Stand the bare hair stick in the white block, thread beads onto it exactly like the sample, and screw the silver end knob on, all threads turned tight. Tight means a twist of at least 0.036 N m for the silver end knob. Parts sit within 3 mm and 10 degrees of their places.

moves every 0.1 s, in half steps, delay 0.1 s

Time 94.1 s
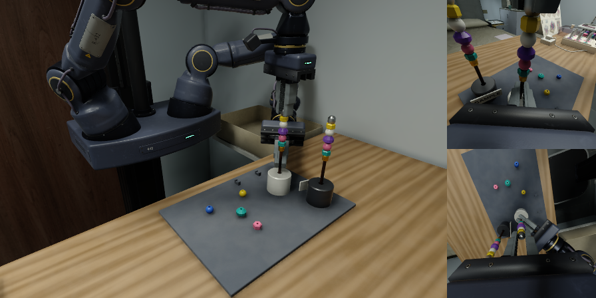C526 R533549394500600500456500590015e455481394 L533580391480542411402500522005e562520511

R496498500500500500510
R496498500500500500509
hold
hold
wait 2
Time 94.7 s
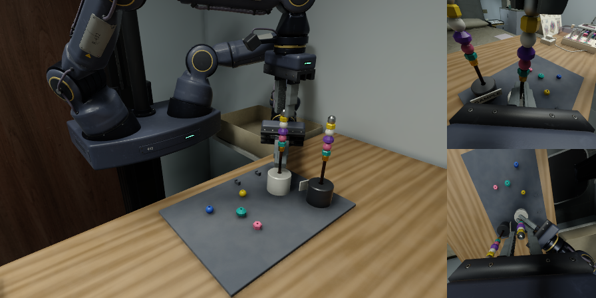C526 R533549394500600500456500590024e455481394 L533580391480542411402500522005e562520510

R498500499501492498500
R498500499501456498500
R498498499500416500500
R497498501500392500500
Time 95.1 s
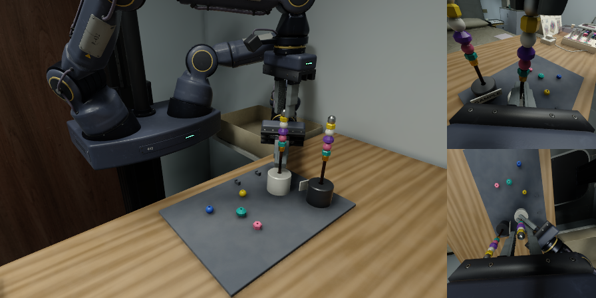C526 R533550394501600501445500584024e455482393 L533580391480542411402500522005e562520510

R496498500500388500500
R496498500500388500500
R496498500500388500500
R498500499500388500500
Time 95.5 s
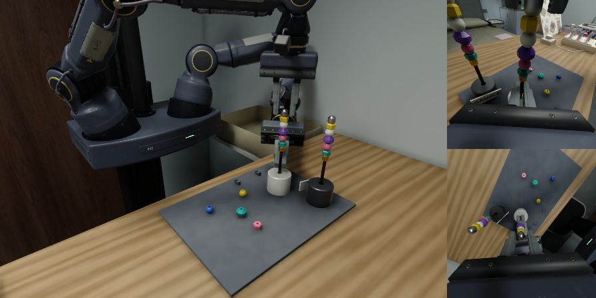C526 R533549394500600501402499520024e455485389 L533580391480542411402500522005e562520510

R498498499501390498500
R498498499501392498500
R496498500498390499500
R496500500498390499500
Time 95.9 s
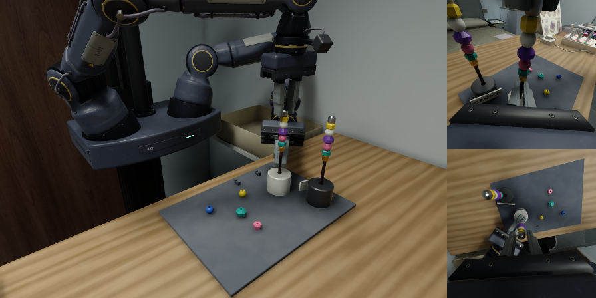C526 R533549394499600501418500443024e455488386 L533580391480542411402500522005e562520510

R496500500500388500500
R498498499500388500500
R497498501500390500500
R497498501500390500500
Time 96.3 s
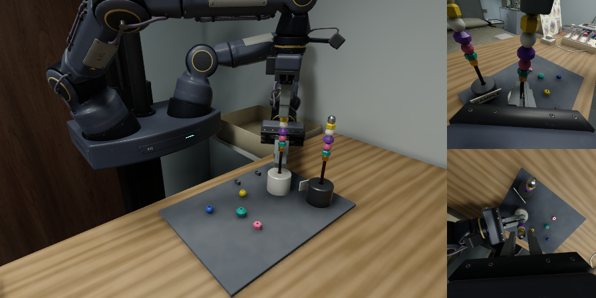C526 R533549394499600500485499401024e456491384 L533580391480542411402500522005e562520510

R498498499500390500500
R498498499500390500500
R496500500500390500500
R496500500500390500500
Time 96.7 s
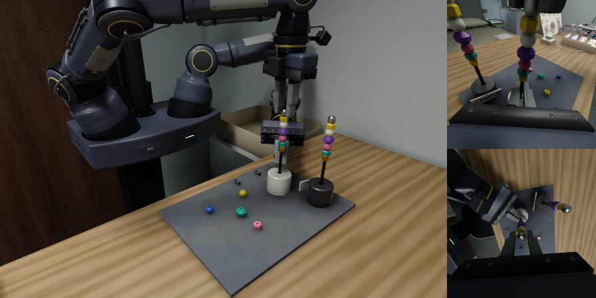C526 R533549394499600499561500421024e456494382 L533580391480542411402500522005e562520510

R497498501500390500500
R498498499500388500500
R498498499500390500500
R497500501500390500500
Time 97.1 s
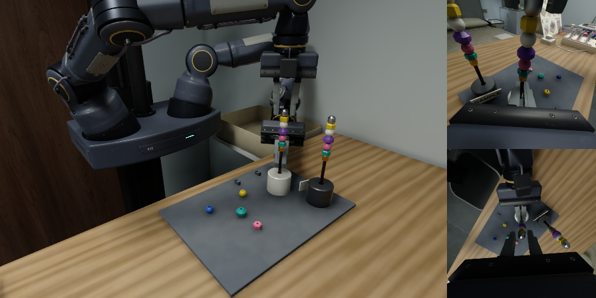C526 R533549394500600499599500490024e456497380 L533580391480542411402500522005e562520510

R497498501500390500500
R496498500500390500500
R496498500500398500500
R497500501500432500500
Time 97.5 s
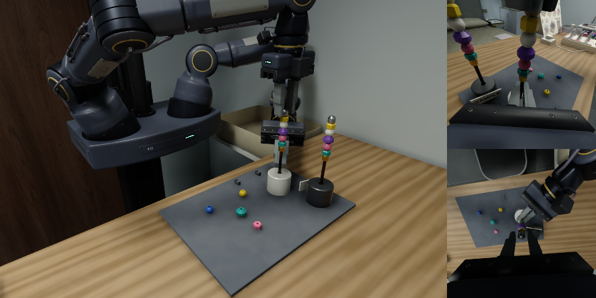C526 R533549394501600499577500564024e456500378 L533580391480542411402500522005e562520510

R498500499500474500500
R498498499
R497498501500500500496
R497498501
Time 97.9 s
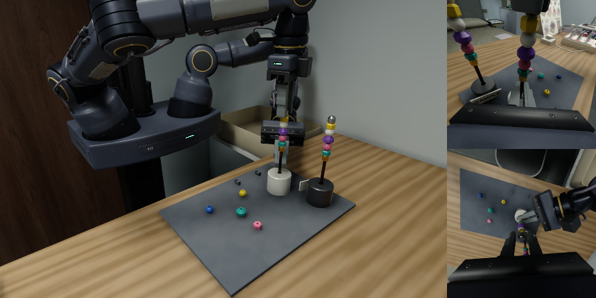C526 R533550394501600500554500584024e457501378 L533580391480542411402500522005e562520511

hold
hold
R496498500500502500496
R496498500500502500496
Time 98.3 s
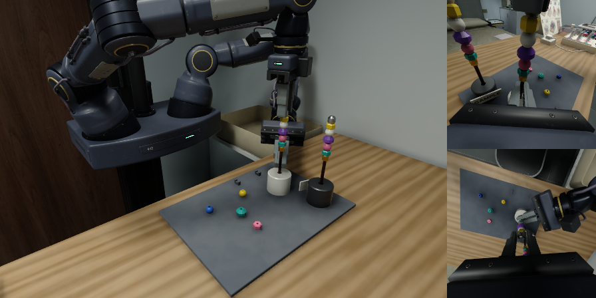C526 R533550394500600500555500584018e457501378 L533580391480542411402500522005e562520511

R496498499500500500496
R498498499500500500496
hold
R497498501500500500496
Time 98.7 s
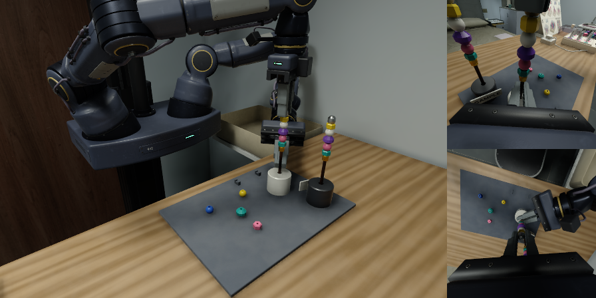C526 R533549394500600500555500583015e457501378 L533580391480542412402500522005e562520510

R497498501500506500500
R497498501500544500500
R496498500500586500500
R496498499499606497500
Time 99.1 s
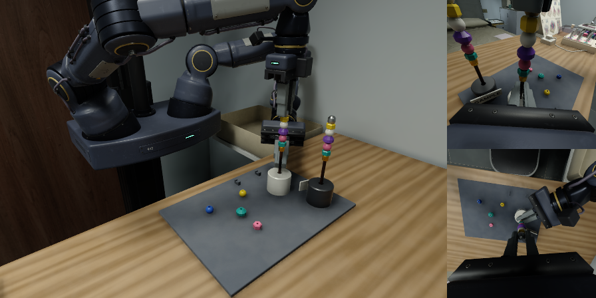C526 R533549394500600500572500570015e457501379 L533580391480542412402500522005e562520511

R496498499498608499500
R497498501500610500500
R497498501500612500500
R497498501500610500500
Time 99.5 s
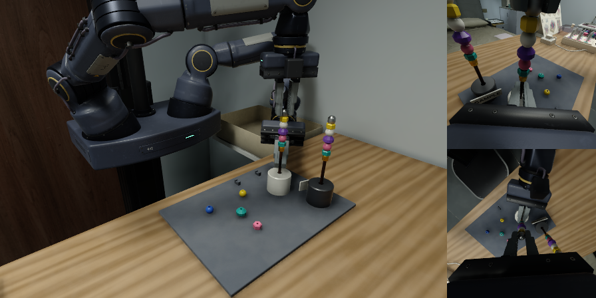C526 R533549394500600499600500498015e456498380 L533580391480542412403500522005e562519510

R496498499500610500500
R496498499500610500500
R496498500498610499500
R496498500498610499500
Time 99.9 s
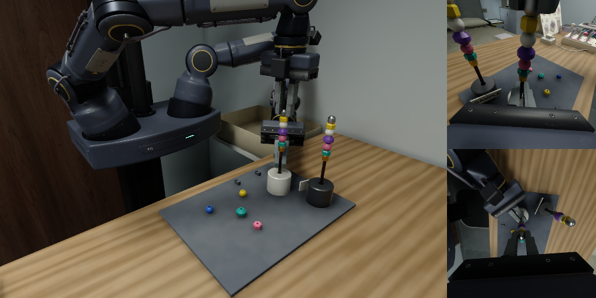C526 R533549394499600500560500420015e456494382 L533580391480542412403501522005e562519510

R496498500500610500500
R496498500500610500500
R497498501500608500505
R497498501500610500500
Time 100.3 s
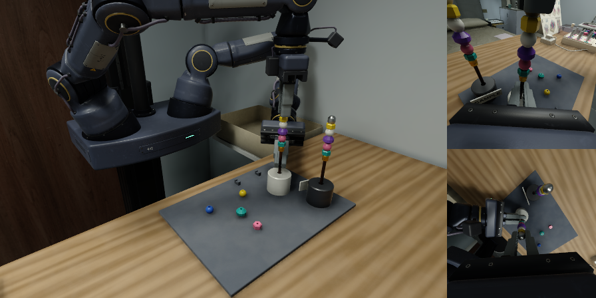C526 R533549394499600500494500400015e455492383 L533580391480542412403501522005e562519510

R497498501500610500500
R496498500500610500500
R497498501500612500500
R497498501499612502500
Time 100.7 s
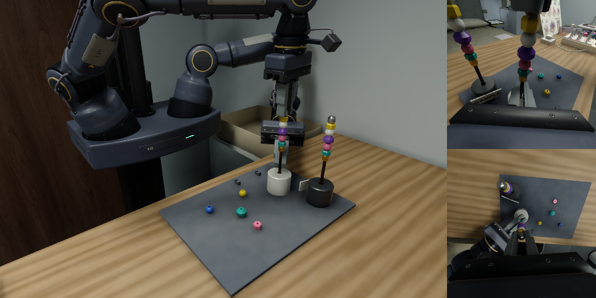C526 R533549394500600501424500435015e455489386 L533580391480542411403501522005e562520511

R497498501499610502500
R497498501500608500500
R496498500500610500500
R496498500500610500500
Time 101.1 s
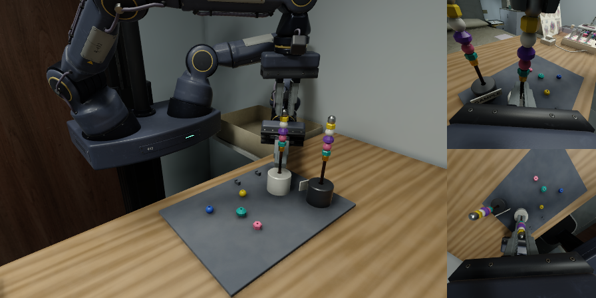C526 R533549394500600501400500510015e455486388 L533580391480542411402500522005e562520511

R497498501500612500500
R497498501500612500500
R497498501500602500500
R497498501500568500500
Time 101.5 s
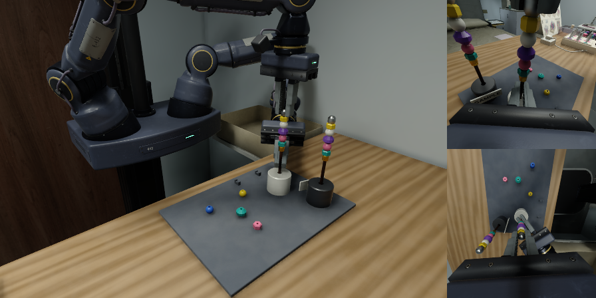C526 R533549394500600501437500578015e455483391 L533580391480542411402500522005e562520511

hold
R497498501500504500500
hold
R497498501500500500510
R497498501500500500509
hold
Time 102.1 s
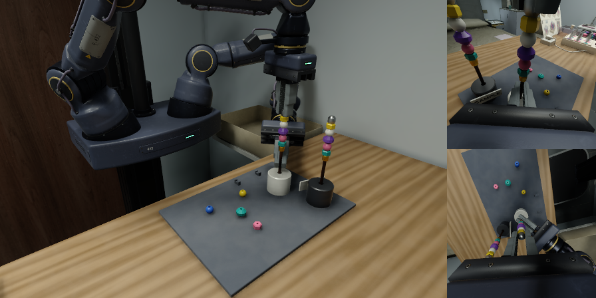C526 R533549394500600500455500589015e455482393 L533580391480541411402500522005e562520511

hold
hold
hold
R496500499500492500500
